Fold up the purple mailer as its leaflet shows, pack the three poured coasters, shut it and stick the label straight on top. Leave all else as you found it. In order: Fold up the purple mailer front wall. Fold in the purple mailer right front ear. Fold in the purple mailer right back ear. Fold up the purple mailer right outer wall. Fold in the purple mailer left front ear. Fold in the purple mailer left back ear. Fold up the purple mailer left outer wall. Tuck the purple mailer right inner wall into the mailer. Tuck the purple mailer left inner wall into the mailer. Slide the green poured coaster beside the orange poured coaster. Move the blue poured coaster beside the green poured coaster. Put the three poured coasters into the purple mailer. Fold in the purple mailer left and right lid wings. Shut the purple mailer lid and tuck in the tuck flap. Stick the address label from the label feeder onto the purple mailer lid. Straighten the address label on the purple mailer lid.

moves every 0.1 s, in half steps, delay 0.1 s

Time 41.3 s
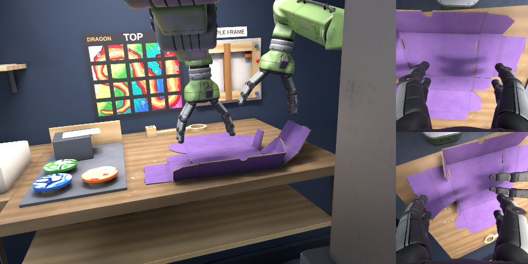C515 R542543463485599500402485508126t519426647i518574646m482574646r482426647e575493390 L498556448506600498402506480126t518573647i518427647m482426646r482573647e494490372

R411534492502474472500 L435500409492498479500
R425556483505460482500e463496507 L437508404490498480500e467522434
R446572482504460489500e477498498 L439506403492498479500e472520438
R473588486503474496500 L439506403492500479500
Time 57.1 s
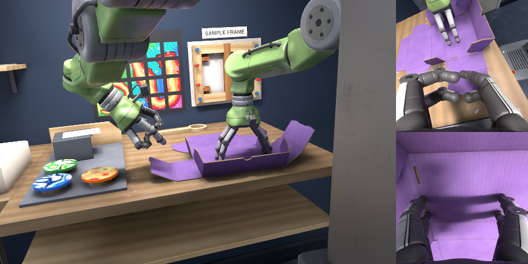C515 R529578461500600501402500481126t518427647i518574646m482575646r482426647e563494396 L471556443564574517487533406000t501502648i518489608m482489608r482511608e469493367

Ri500492503 L499484498554570524500
Ri500492504 L501486497554570524500
Rm500498501 L502484499556570524500
Rt501504502i500492504 L502486499556570524500
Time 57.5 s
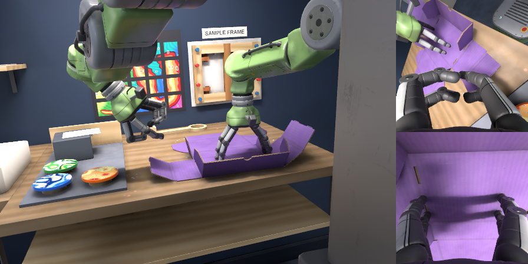C515 R529578461500600501402500480126t518426646i518574646m482575646r482426646e563494396 L471553442558580517438557445000t500500647i518489608m482489608r482511608e472496365

L502488499551566522500
L502492499531542514500
Ri500492503m500497502 L501496502512516505500
hold
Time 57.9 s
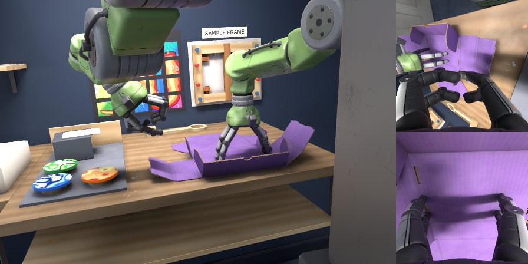C515 R529578461500600501402500480126t519426647i518574647m482574646r482426646e563493396 L471551442555582519418557490000t500500647i518489608m482489608r482511608e473498363

hold
Rr500501501 Lr500500501
Lt503511504i500497511m500497511r500503512
Ri500492502 Lt507532507i500480531m500480531r500520531
Lt512555505i500454538m500454538r500546538
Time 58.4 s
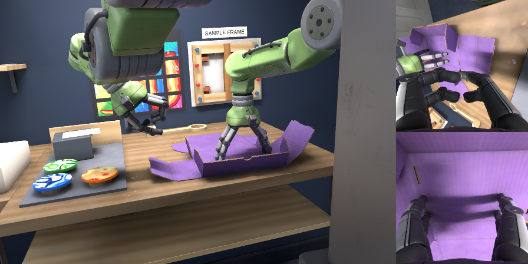C515 R529578461500600501402500480126t519426647i518574647m482574647r482426647e563494396 L471551442555582519418557490002t501505649i518487614m482487614r482513615e473498363

Rt500503501m500497500 Lt513559497i500444526m500444526r500556526
Lt509539495i500459510m500459510r500541510
Lt506523493r500520500
Lt504510497i500490499m500490499r500509499
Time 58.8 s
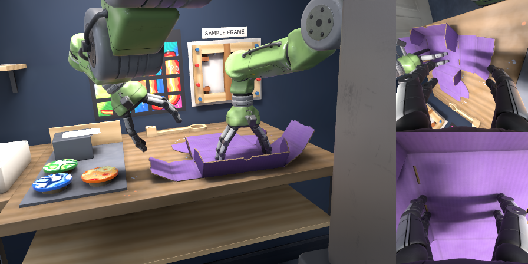C515 R528578461500600501402500480126t519426647i518574646m482574646r482426647e563494395 L470551442555582519418557490118t515567650i518433648m482433648r482567648e473498363

Ri500493503m500498501 Lt503506498
L502508499501500497500t502502499
L496546497503502483500
Rr500502500 L501582497506504466500
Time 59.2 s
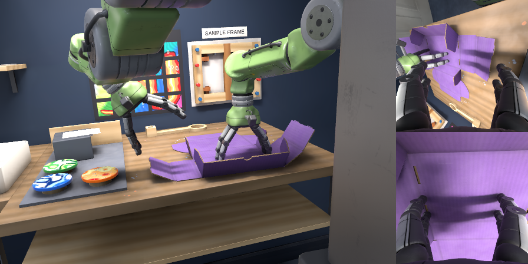C515 R529578461500600501402500480126t518426647i518574647m482574646r482426647e563494396 L471552442556580520420559491126t518574647i518425647m482425647r482574647e472499363

L533570504509504455500
L568536511509502455500
L576512514506502471500
Rt500504502 L566502512503500487500
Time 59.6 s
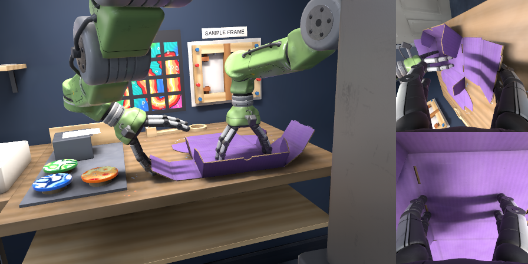C515 R528578461500600501402500480126t519426647i518574647m482574646r482426646e564494396 L479563443578559522441580497126t518573647i518425647m482426647r482574647e469500368

Rr500502501 L553498507500500500500
Rm500497502 L540492505499500507500t500502500r500499500
L539478507498498514500t500501500
L540464509496498520500r500496501
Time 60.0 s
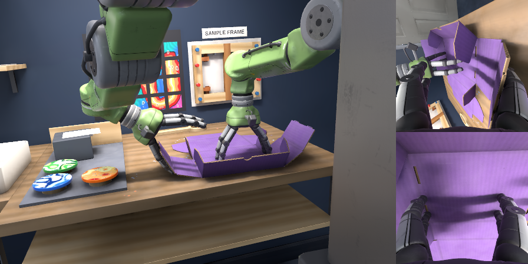C515 R528578461500600501402500480126t518426647i518574647m482574647r482426646e563494396 L489562445577560521439579496126t518575646i518425647m482426647r482578645e475502365

L542458508498498514500r500494502
Rr500502501 L545460509t500498501r500494502
Rt500503501m500497501 L547468510r500494502
L542478508
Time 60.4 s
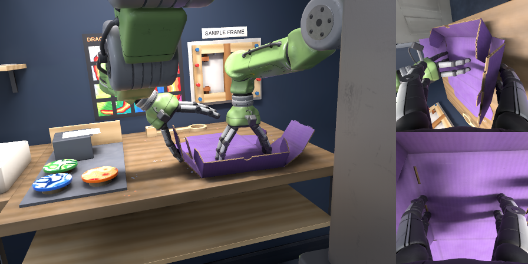C515 R529578461500600501402500480126t518426647i518574647m482574647r482426646e563494396 L497554447571567522432574494126t518575646i518425647m482426647r482576646e480502362

L506498504r500495502
L466512494499500503500r500495502
Rm500497501 L437502489495498521500t500499500r500496502
L430478490493496539500
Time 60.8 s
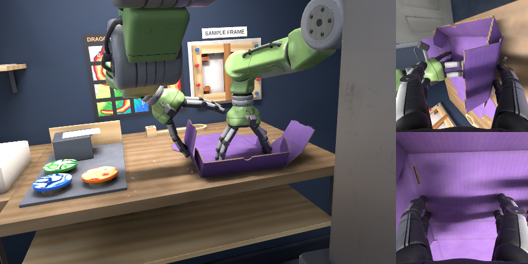C515 R529578461500600501402500480126t518426647i518574647m482574647r482426646e563494396 L495554446570569521431572494126t518574647i518425647m482426647r482572647e479501362

L458440496490496552500r500499501
Rt500502501 L492420502490496552500r500502500e528476502
L506440504493496535500r500503499e522484505
Rr500502502 L506478504496498515500
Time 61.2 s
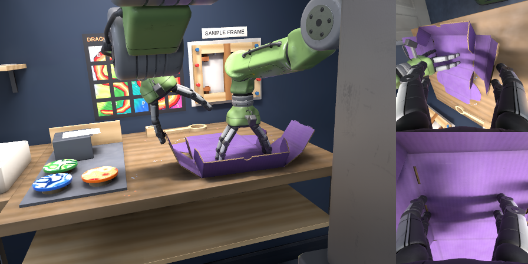C515 R528578461500600501402500480126t518426647i518574647m482574647r482426646e563493396 L487542445542589518411545488126t518573647i518425647m482426647r482572648e483497361

hold
L501500502
Rr500503501 Lt500496500i500500499m500500499r500500499
Rm500497500 Lt500494501i500506501m500506501r500492502
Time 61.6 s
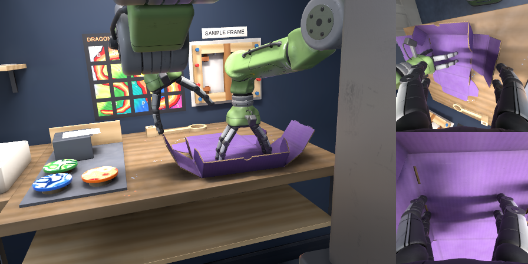C515 R528578461500600501402500480126t518426647i518574647m482574647r482426647e563494395 L487541446539590517410542486126t518573647i518426647m482426647r482574647e483497362

Rr500503500 Lt500484504i500519505m500520505r500480505
Lt500482504i500520505m500520505r500480505
Ri500493502 Lt500484503i500519504m500520504r500480504
Rt500502500m500498501 Lt500490500i500513501m500515501r500486501
